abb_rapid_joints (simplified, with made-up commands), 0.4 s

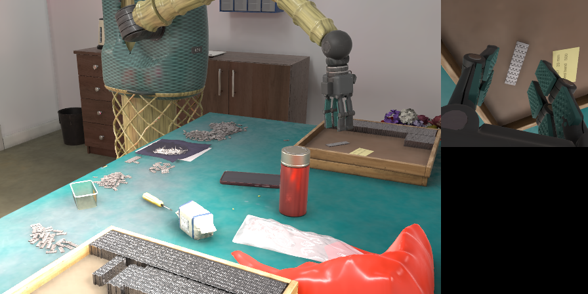R joints 116 -18 -26 63 -141 55 -84, 985 -172 102, 11 1 -99, 91 -39 10, 50. Torso joints 555. Camera 1656 -1423 495, -64 69 -32, 73 68 0
MoveAbsJ [115.7,-17.9,-26.1,63.4,-141.1,55.0,-84.0], v10, fine, tool0;
g_MoveTo 50.4;
Set_torso [554.9];

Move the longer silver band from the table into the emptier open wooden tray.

MoveAbsJ [127.7,-17.7,-18.4,79.4,-139.3,39.1,-90.4], v200, fine, tool0;
g_MoveTo 49.9;
